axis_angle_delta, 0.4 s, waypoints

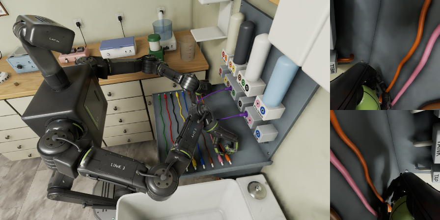R 596 -201 2, -4 -62 -79, 100 0 -5, 0, tips 18 34 106, 19 51 108, 6 44 73, -10 40 65, -21 39 59. L 594 195 2, -5 62 -78, -100 3 9, 0, tips 18 -35 106, 19 -50 107, 6 -44 72, -10 -40 64, -21 -39 58. Base. Camera 363 -544 676, 2 70 -72, 99 -12 -9

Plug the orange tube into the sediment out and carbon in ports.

right position: -0.1 0.0 -0.3; rotation: -0.32 0.93 0.17 0.4; gripper: 0.0; thumb: 0.2 2.0 -1.2; index: 0.4 -1.7 -1.4; middle: 0.0 0.0 -0.5; ring: 0.0 0.0 -0.4; little: 0.1 0.1 -0.3
left position: -0.1 0.0 -0.2; rotation: 0.18 0.93 -0.31 0.3; thumb: 0.2 -1.8 -1.1; index: 0.4 1.7 -1.3; middle: 0.0 0.0 -0.4; ring: 0.0 0.0 -0.3; little: 0.0 0.0 -0.3
base: 0.0 0.0 0.0
